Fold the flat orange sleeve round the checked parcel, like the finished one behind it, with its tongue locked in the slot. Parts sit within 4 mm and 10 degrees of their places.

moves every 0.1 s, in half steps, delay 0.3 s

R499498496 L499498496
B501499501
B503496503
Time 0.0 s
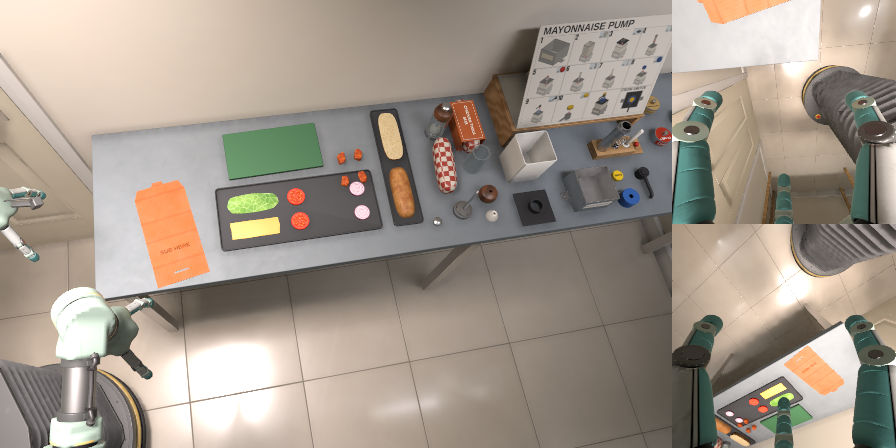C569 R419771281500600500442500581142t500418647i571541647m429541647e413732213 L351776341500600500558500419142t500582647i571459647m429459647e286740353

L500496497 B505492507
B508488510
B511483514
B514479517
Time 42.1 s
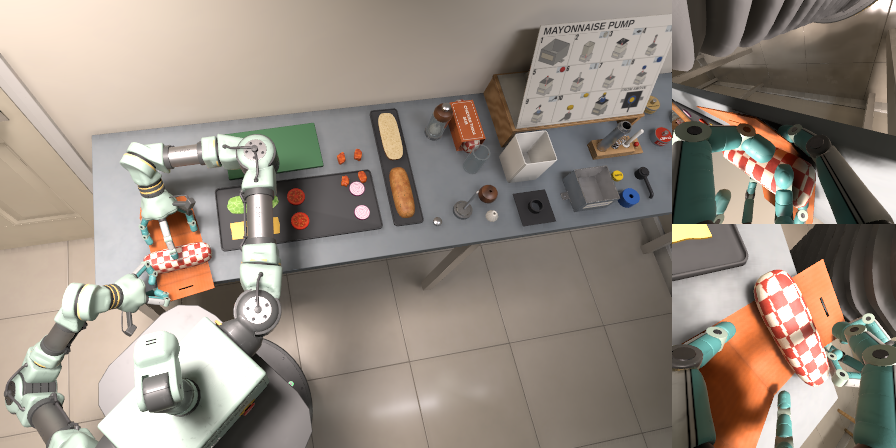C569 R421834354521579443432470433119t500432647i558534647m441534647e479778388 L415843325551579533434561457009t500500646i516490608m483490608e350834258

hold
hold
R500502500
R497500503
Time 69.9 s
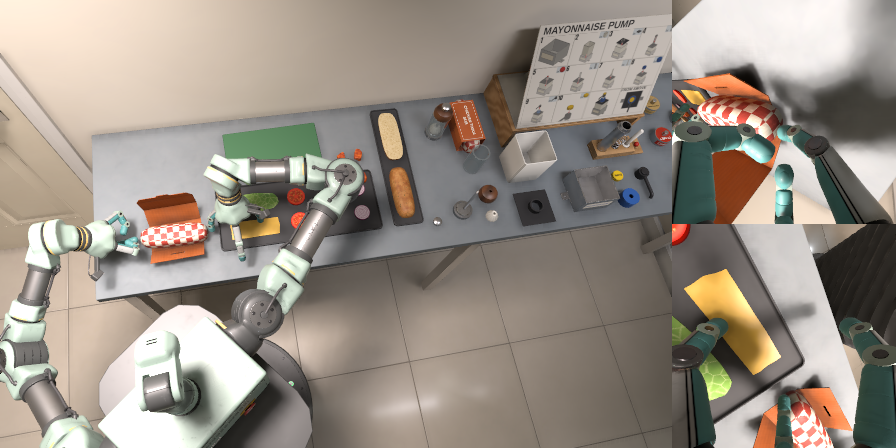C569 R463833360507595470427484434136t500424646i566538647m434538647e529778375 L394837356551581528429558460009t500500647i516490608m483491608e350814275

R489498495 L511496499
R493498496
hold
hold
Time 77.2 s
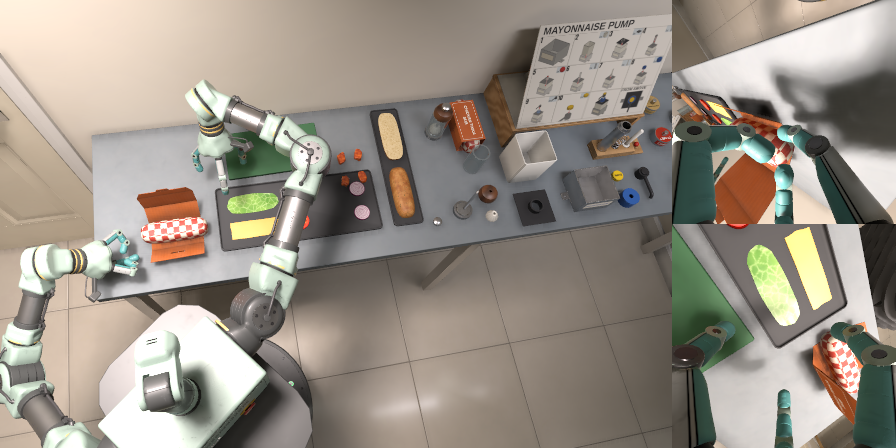C569 R449817402507595468427483434119t500432647i558534647m442533647e505763383 L397837342560574530434567467009t500500647i516490608m483491608e346825263

R391498495500500500500 L533504484504504495500
R388500476 L536502497503504497500
R392500464498500499500 L540500507501504496500
R407500460 L536498512
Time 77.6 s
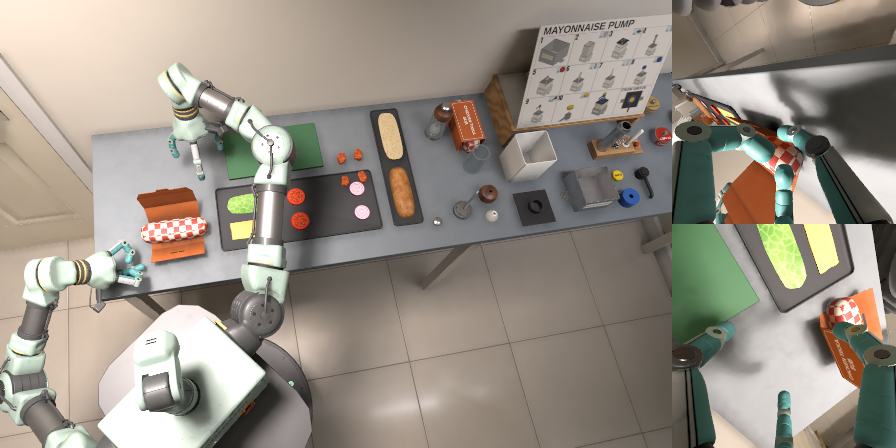C569 R431816407508594467427483434120t500432647i559534646m442534647e485761386 L402839337564571530436571470009t500500647i516490608m483491608e347830259

R427500463 L530498512
R457498474 L519496507
R481498485 L510498503
R496496493
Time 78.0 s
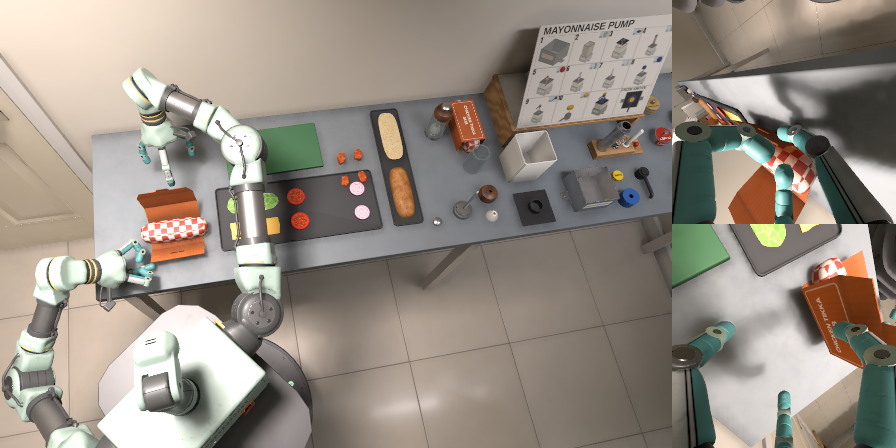C569 R414817402508594466427483434120t500432647i559534646m442534647e470761385 L408839339566570529437572471009t500500647i516490608m483491608e351831263

hold
hold
R502498486 L499494498
R505500474496500499500 L500492500
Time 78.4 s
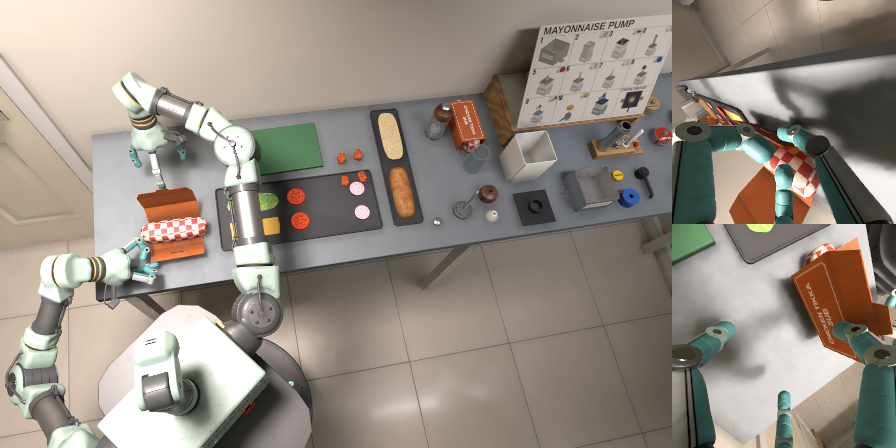C569 R412817400508594466427483434120t500432647i559534646m442534647e469762385 L409839340566570529437572471009t500500647i516490608m483491608e351831263

R510504455490500497500 L500492500
R515510438482500497500 L500492500502500499500
R519518424476500496500
R519526416472500495500
R518536418473500493500 L501496498501500498500
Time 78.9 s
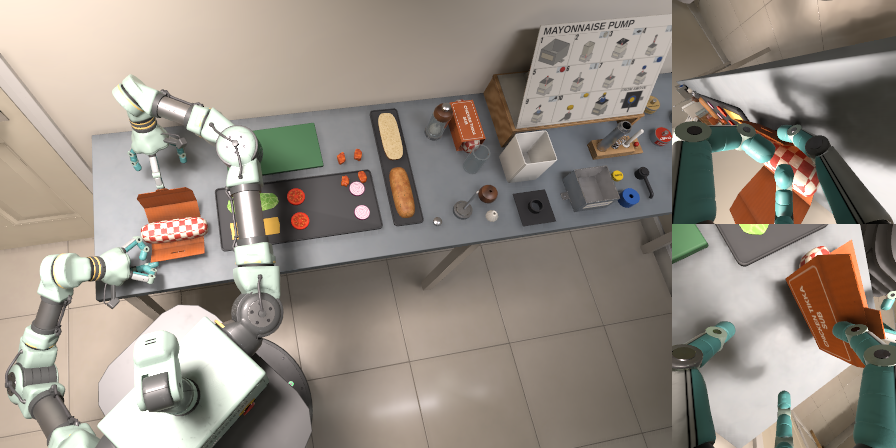C569 R413818395509593463427481435120t500432647i559534646m442534647e471763385 L409839340566570529437572471009t500500647i516490608m483491608e351831264

R517542424473500493500
R516546434474500495500
R513548444476500496500
R510546455480500497500
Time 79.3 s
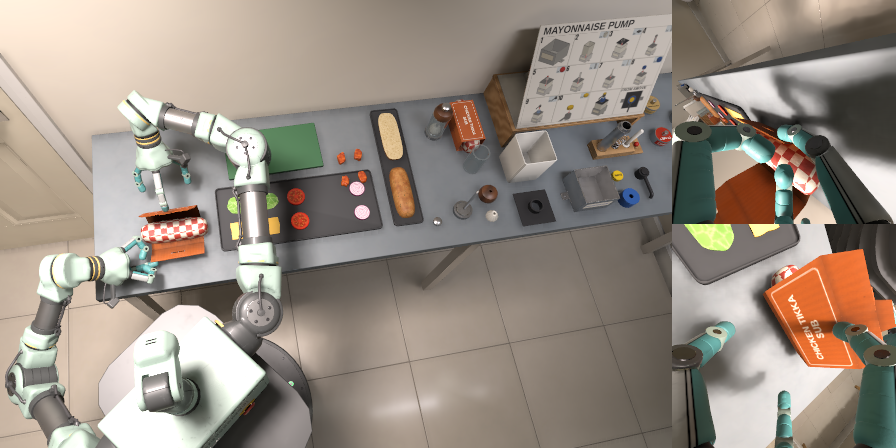C569 R416823382512585450426474438120t500432647i559534646m442534647e475769387 L409838340566569530437573472009t500500647i516490608m483491608e351831264

R507542467486500496500
R504534476492500498500
R502526484496500499500
hold
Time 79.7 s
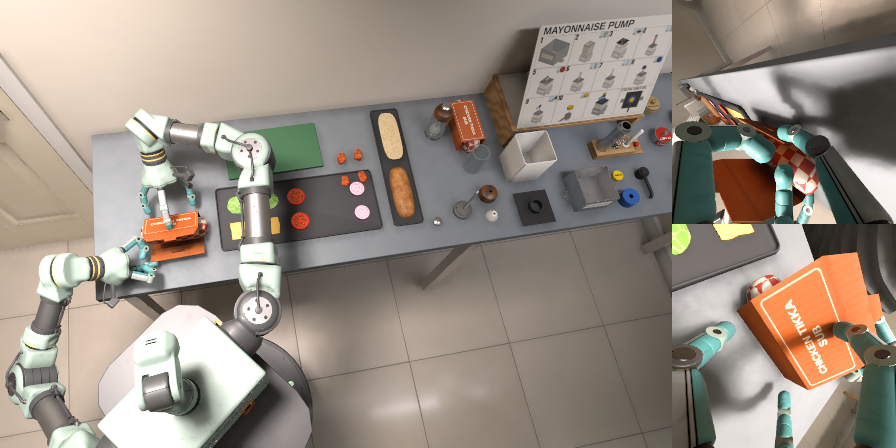C569 R418831372515577438425468442120t500432647i559534646m442534647e477777388 L409838340566568530438573472009t500500647i516490608m483491608e351831264

R501506496i499499501
hold
hold
hold
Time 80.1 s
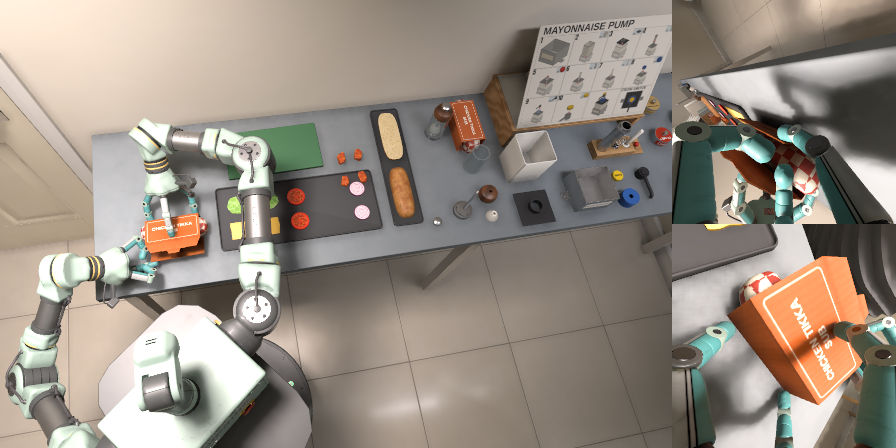C569 R419836370515575436425467443121t500432647i560535646m442534647e477779388 L409838340567568530438573472009t500500647i516490608m483491608e351831264

R501496498496500499500t500503500i496498500m502498500 L498498499505500489500
R500496500492500498500i496498501m504497501 L496498499510500478500
R500498500488500499500t500506501i492496501m508495501 L495496503512500470500
R498498499488500499500t500506501i493496501m507496501 L494492507514500471500
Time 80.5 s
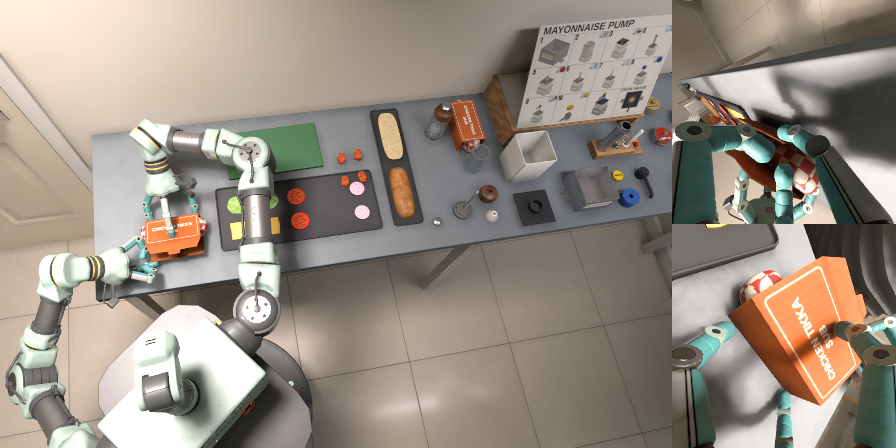C569 R419836370515575436425467443120t500432647i560534647m442534647e476779388 L409838340567568530438573472009t500500647i516490608m483491608e352832263

Rm506497500 L495488511511500476500
R501498498t500504500i495497500m505497500 L496486515509500484500
Rt500496499i503502499m496503499 L496484522505500491500
Ri505502499 L496484524
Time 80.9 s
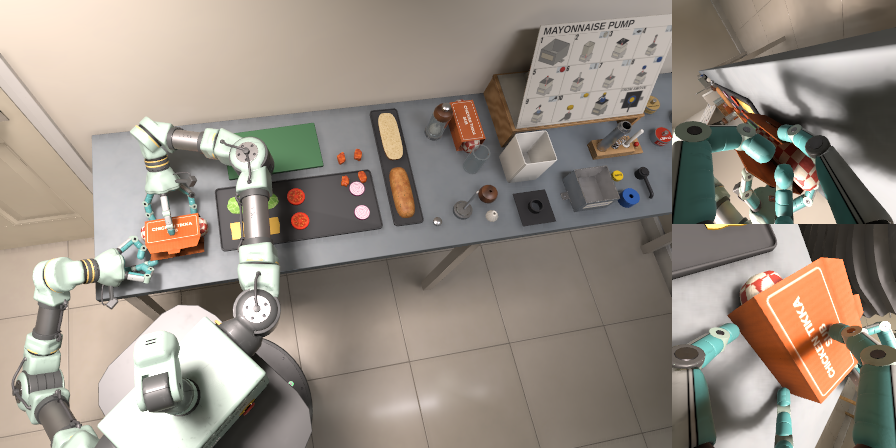C569 R418836371516571431424464446107t500438648i553531648m447530648e474780388 L408837342577554534451584478009t500500647i516490608m483491608e355839260

Rt500496499i506503499m494505499 L495488526
Ri504502499m498502500 L494492523
L494494521
Rm501499500 L495496519
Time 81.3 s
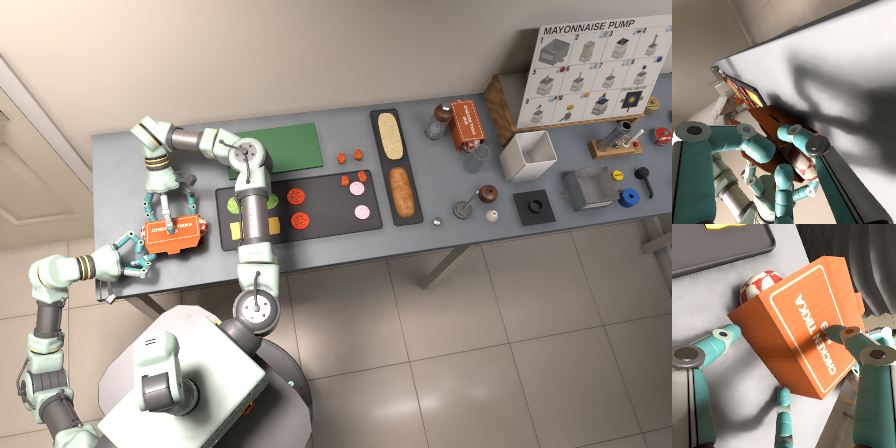C569 R419836371516570431424464446112t500436647i555532647m445532647e474780388 L408835346580549536456587480009t500500647i516490608m483491608e356837262

L496498514
L497500510
Ri499499500
L499498502
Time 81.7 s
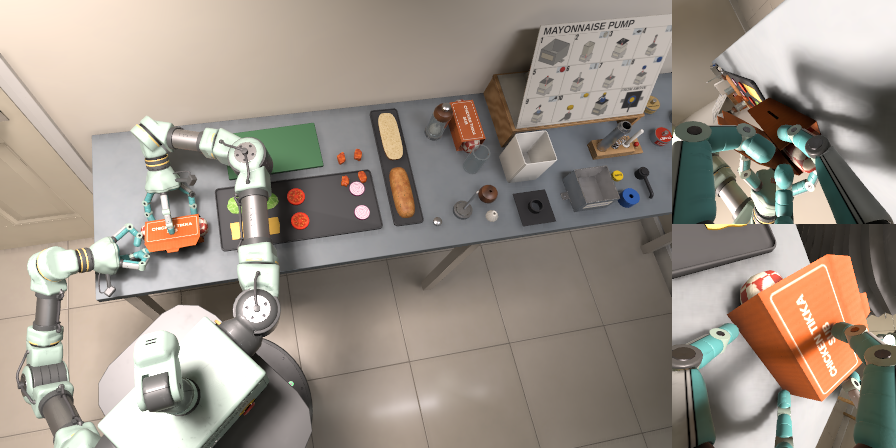C569 R419836371516570431424464446115t500436646i558533646m444533647e474780388 L407834350580549535456587480009t500500647i516490608m483491608e356835265

hold
Ri499499501 Lt500501500
Ri498499501
R501498496502500499500t500502500i496498501m503499500
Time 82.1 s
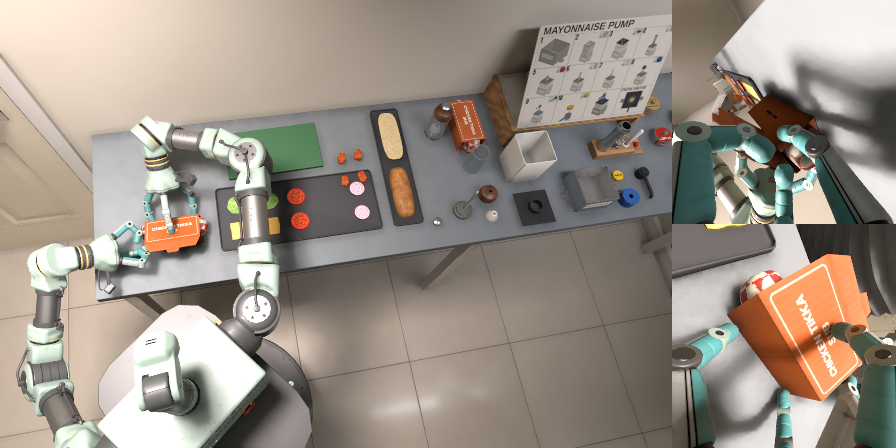C569 R418836371516570431424464446114t500436646i558533646m444532647e474780388 L406835351580549536455587480010t500499647i516490608m483491608e356835266

R502498494508500500500t500503501i494497501m505497501
R502500494516500502500t500504501i492496501m507496501
R502500492521500506500t500505501i492496501m508496501
R502502492521500506500t500503500i495497500m506497500
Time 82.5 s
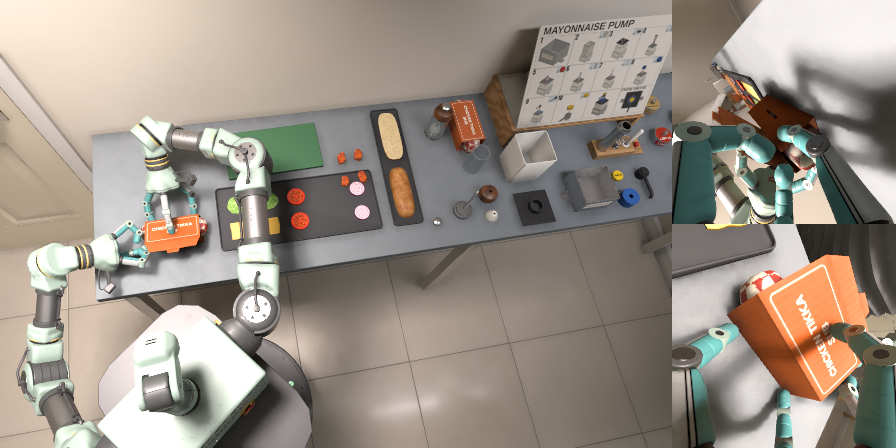C569 R419836371516570431424464446113t500436646i557533647m444532646e474780388 L406835351580549536455587480010t500500646i516490608m483491608e356835266

R502500494519500505500t500503500i495497500m506497500
R500500494516500502500t500504500i494497500m507497500
Rt500504500i494496500m507497500 Lt500501501
R501500496506500502500t500498499i502501499m498503499
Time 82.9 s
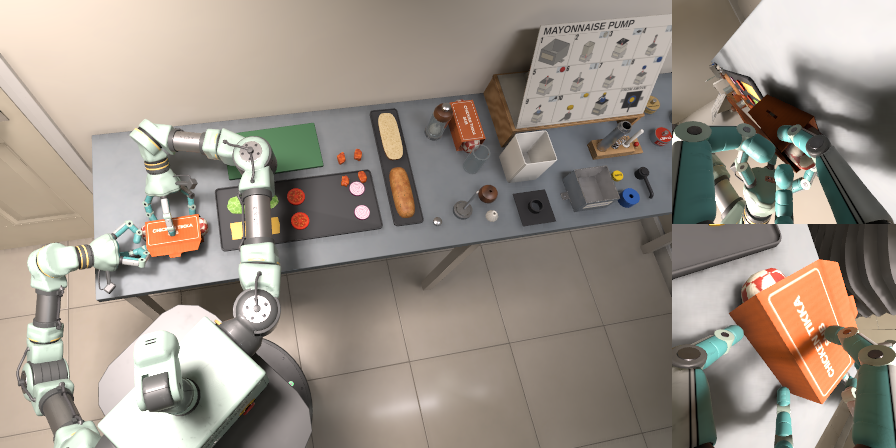C569 R419837370514579440425469442101t500442647i550529647m449529647e478779388 L406835351580549536455587480009t500500646i516490608m483491608e356835266

Rt500496499i503502499m496504499
R501500498m495504500
Rm498501500
Rt500501500i499499500m501499500
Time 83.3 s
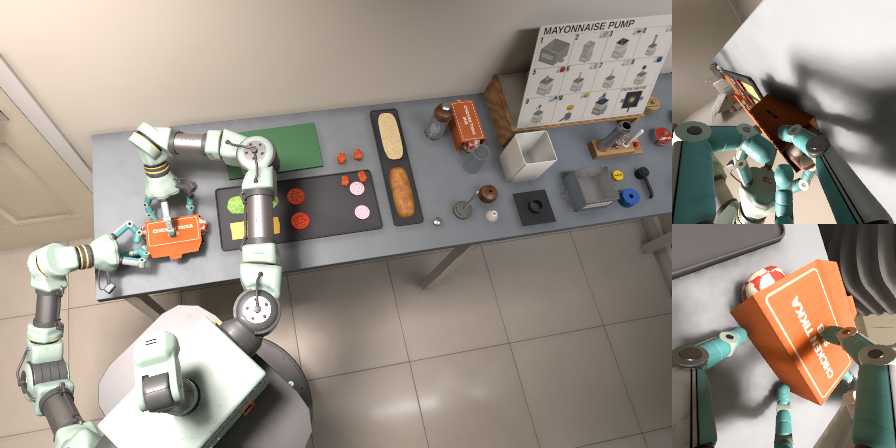C569 R419837370513582444425471440098t500443647i551529646m451528647e480778388 L406835351580549536455587480009t500500647i516490608m483491608e356835266

R501498496504500501500t500502500i498499501
R501498498t500504500i499499501m504498500
R500498500502500501500i495497501m504498500
R499500502498500499500t500504500i492495500m506496500
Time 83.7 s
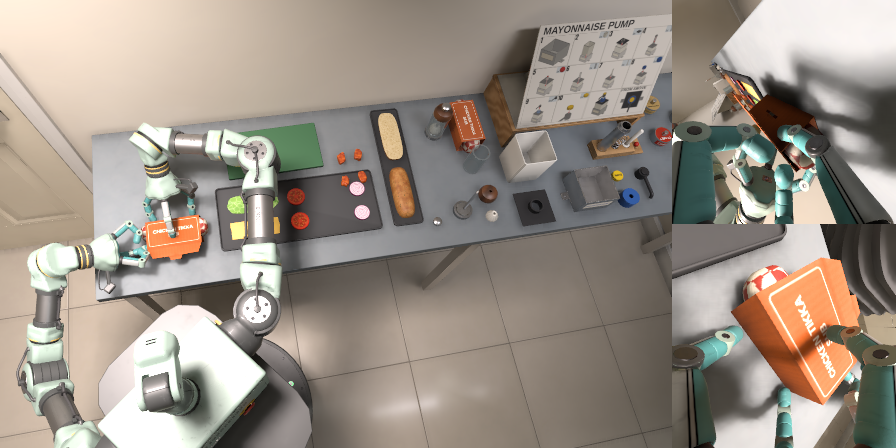C569 R419837370513582444425471440104t500441646i553530646m448530646e479779388 L406835351580549536455587480009t500500647i516490608m483491608e356835266

R499500502494500498500t500504500i490495500m506496500
R499500504492500498500i492495500m504498500
R499500504492500498500t500503500i492495500m503498500
R499500504494500498500t500504500i491495500m504497500 Lt500499500
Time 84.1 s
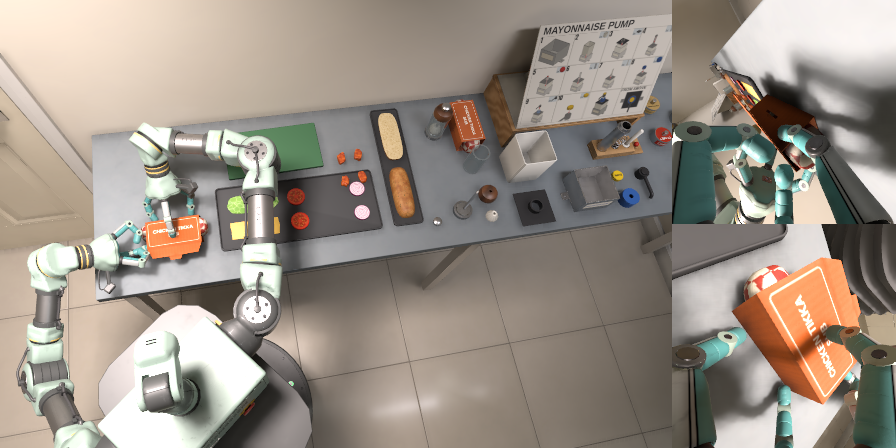C569 R418837371513582444425471440095t500446646i551529646m454527646e479779388 L406835351580549536455587480010t500500647i516490608m483491608e356835266

Rt500506500i489494500m506496500
Rt500498500i498499500m497502500
hold
Ri499500500m495504500
